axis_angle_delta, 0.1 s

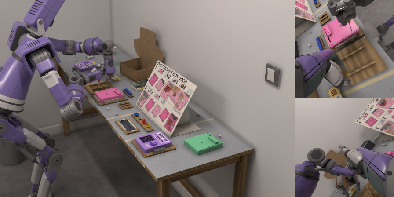R 470 6 166, 58 81 4, 81 -58 9, 0, tips 66 95 80, 23 44 59, 5 42 50, -12 41 47. L 531 81 68, -5 57 -82, -8 82 57, 18, tips 15 -24 124, 15 -70 125, 7 -43 74, -10 -40 66. Base. Camera -324 -2287 1122, 40 81 -44, 90 -44 0

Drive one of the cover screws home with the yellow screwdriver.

right position: -1.5 0.5 0.0; rotation: 0.00 0.00 1.00 14.5; thumb: -0.1 0.1 0.0; index: 0.0 0.4 -0.3; middle: 0.0 0.4 0.2; ring: 0.0 0.3 -0.1
left position: 0.0 0.0 0.0; gripper: 1.8; thumb: 0.0 0.0 0.0; index: 0.0 0.1 0.0; middle: 0.0 0.0 0.0; ring: 0.0 0.0 -0.1
base: 0.0 0.0 0.0
